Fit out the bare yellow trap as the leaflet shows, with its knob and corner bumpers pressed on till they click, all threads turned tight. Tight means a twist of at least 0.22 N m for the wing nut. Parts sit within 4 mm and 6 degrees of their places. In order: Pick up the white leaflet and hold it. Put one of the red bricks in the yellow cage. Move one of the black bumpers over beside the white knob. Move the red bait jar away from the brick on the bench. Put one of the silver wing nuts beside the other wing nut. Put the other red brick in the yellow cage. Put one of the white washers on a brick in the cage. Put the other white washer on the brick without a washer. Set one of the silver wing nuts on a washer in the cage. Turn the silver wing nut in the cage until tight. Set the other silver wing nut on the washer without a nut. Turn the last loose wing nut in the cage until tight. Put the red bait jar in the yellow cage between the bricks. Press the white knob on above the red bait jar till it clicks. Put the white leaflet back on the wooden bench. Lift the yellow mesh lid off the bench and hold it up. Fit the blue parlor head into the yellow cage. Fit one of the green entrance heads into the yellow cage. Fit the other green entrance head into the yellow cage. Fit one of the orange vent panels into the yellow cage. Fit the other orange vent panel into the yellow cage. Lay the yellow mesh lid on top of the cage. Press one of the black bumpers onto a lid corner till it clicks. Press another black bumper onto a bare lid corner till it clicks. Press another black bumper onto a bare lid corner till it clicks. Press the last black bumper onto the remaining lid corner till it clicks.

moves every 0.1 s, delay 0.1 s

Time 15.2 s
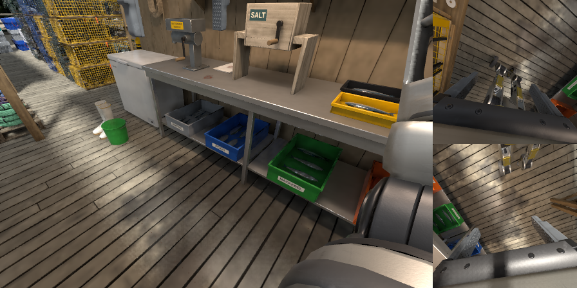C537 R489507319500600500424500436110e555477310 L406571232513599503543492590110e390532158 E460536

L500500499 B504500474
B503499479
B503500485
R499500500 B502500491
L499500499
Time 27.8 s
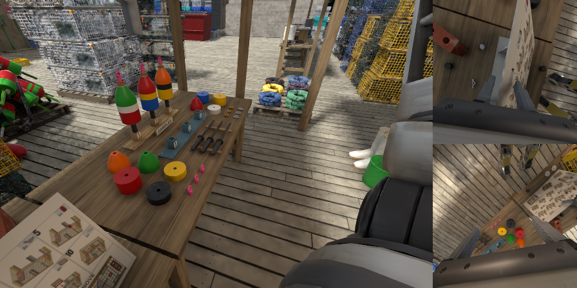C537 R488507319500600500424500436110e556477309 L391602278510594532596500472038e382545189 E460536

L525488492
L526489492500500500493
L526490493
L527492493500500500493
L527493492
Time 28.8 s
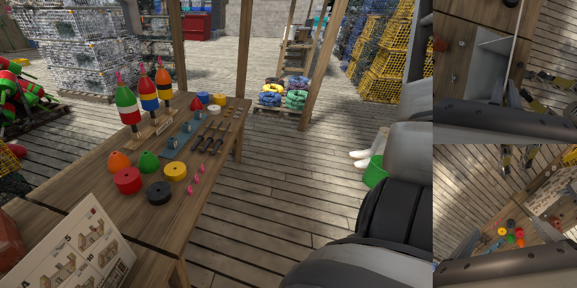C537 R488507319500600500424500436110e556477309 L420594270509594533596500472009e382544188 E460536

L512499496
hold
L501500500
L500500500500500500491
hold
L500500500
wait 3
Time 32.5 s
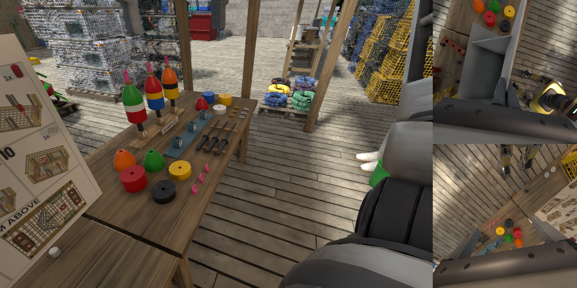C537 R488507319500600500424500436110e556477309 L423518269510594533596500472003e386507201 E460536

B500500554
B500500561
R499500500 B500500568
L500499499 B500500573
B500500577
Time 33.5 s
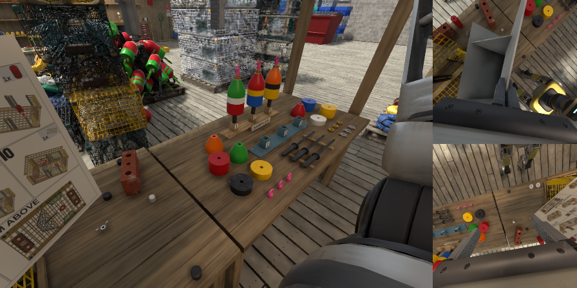C537 R488507319500600500424500436110e555477309 L423518269510594533596499472003e386508201 E460536

B500500569
B500500563
B500500555
B500500546
R501500500 B500500538
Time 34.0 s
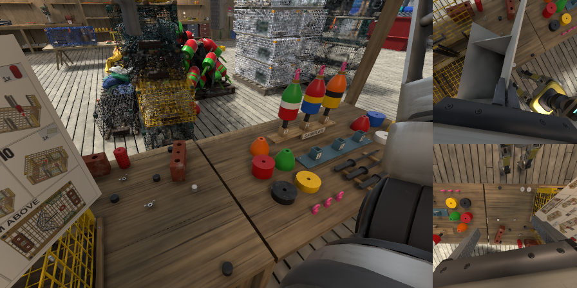C537 R488507319500600500424500436110e554477310 L423518269510594533596499472003e387508199 E460536

B500500528
L501499501 B500500517
R502500500 B500500507
hold
hold
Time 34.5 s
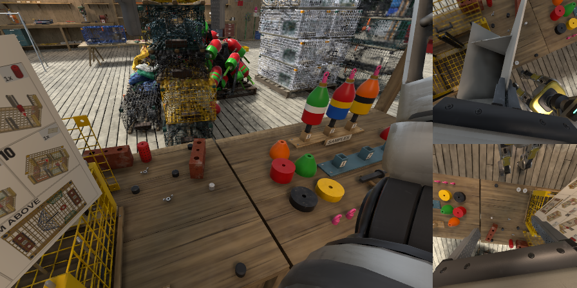C537 R488507319500600500424500436110e556477309 L423518269510594533596499472003e386507201 E460536

hold
hold
B500500503
B500500510
B500500521
B500500533
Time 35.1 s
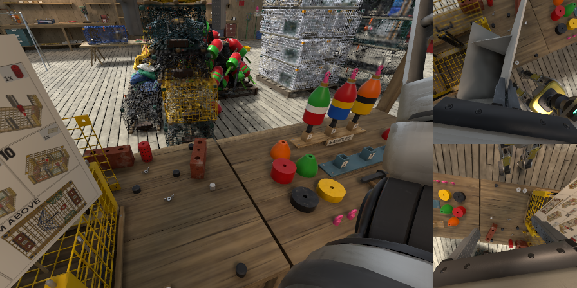C537 R489507319500600500424500436110e556477309 L423518269510594533596500472003e386507201 E460536

B500500544
R499500499 L499499499 B500500554
B500500562
B500500568
L500499499 B500500573
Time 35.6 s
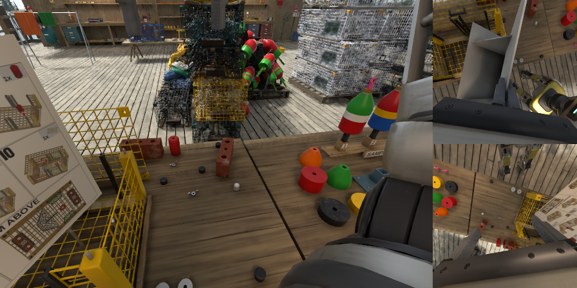C537 R488507319500600500424500436110e553477310 L423518269510594533596500472003e387507198 E460536

R500500500 B501500576
B501500578
B500500578
B500500576
B500500572
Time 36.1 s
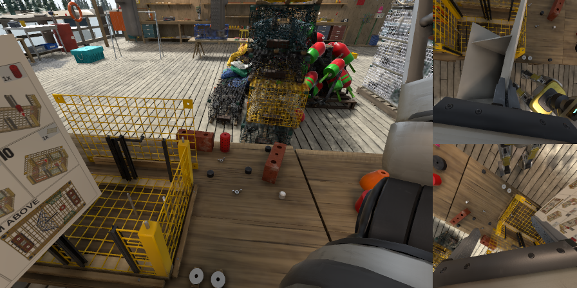C537 R488507319500600500424500436110e553477310 L423518269510594533596499472003e387507197 E460536

B500500567
B500500560
B500500552
B500500543
B500500532
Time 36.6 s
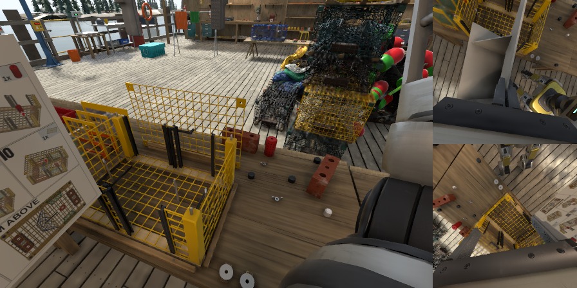C537 R488507319500600500424500436110e555477309 L423518269510594533596499472003e386507201 E460536

B500500521
L501499501 B500500510
R502500500 B503500507
B509500515
R500500501 B516500529
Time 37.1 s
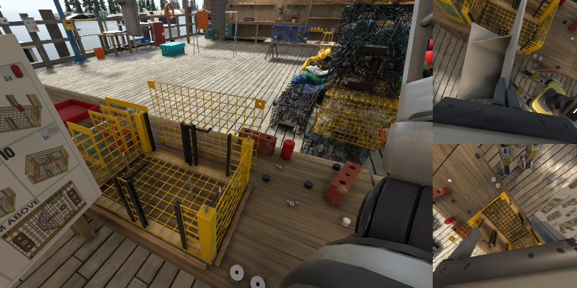C537 R489507319500600500424500436110e554477310 L423517269510594533596500472003e386507201 E460536

R497500501 B523501542
L498500500 B529502553
B534502562
L499500499 B538502569
R499501500 B540502574
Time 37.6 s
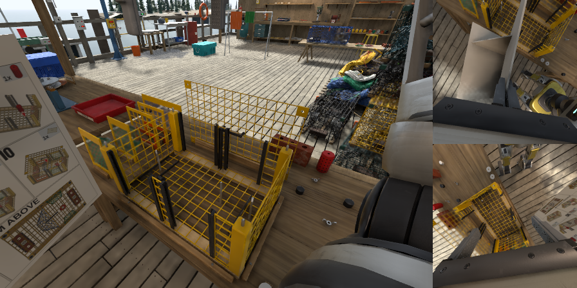C537 R488507319500600500424500436110e555477309 L423518269510594533596500472003e386507201 E460536

B541503575
B540503574
B538503571
B535502566
B531502558
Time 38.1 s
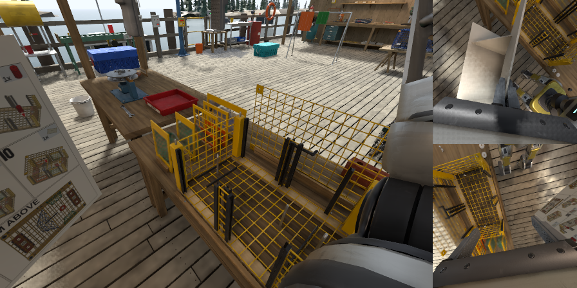C537 R488507319500600500424500436110e556477309 L423518269510594533596499472003e386507201 E460536

R501499500 B526501547
B520501536
B513500523
R502500499 L501499500 B505500510
L502499500 B494500499
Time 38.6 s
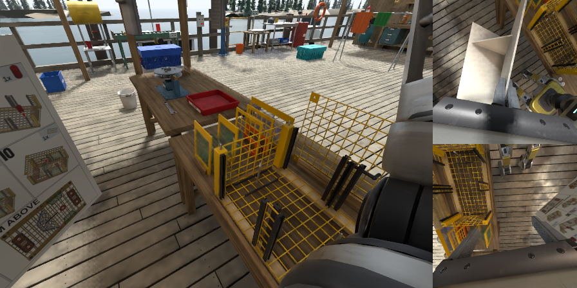C537 R488507319500600500424500436110e556477309 L423518269510594533596499472003e387508201 E460536

B482500492
L502498498 B469500487
B457501482
B448501478
R502499498 L502498499 B441501476
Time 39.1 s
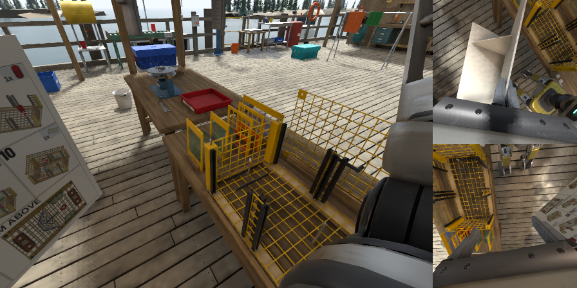C537 R488507319500600500424500436110e556477309 L423518269510594532596499472003e387507201 E460536

B438501475
B437502474
R500500500 B440502475
B446501477
B455501481
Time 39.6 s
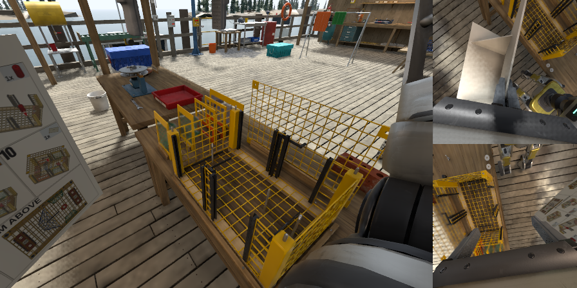C537 R489507319500600500424500436110e556477310 L424518269510594533596500472003e386507202 E460536

B465501485
L498500500 B477500490
B490500495
L498500502
hold
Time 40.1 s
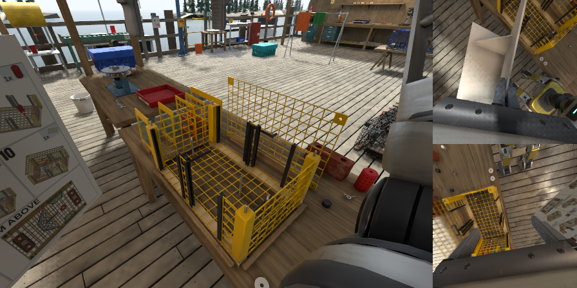C536 R489507319500600500424500436110e555477310 L424518269510594533596500472003e386507202 E460536

R499500500
hold
hold
hold
hold
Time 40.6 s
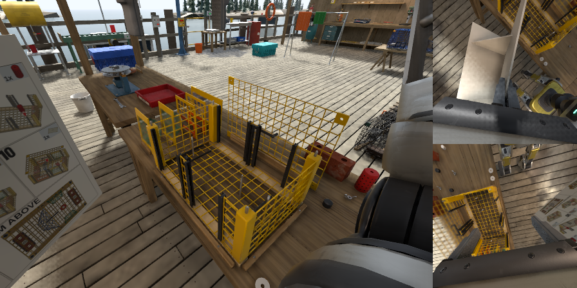C537 R489507319500600500424500436110e556477309 L423518269510594533596500472003e386507201 E460536

hold
R507506507502509503500e511509507
R515512516505519505500e523519514
R524518526508530508500e533530519
R530523532510538511500e539538518
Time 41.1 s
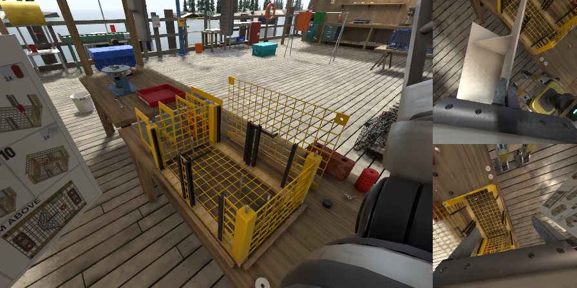C537 R492510322497600504415499447110e561481312 L423518269510594533596499472003e387507201 E460536

R535527536511542513500e542546515
R539528538512544513500e541549511
R543529538513544514500e539553506
R546530537514542514500e536558502
R550530535513540514500e532562497
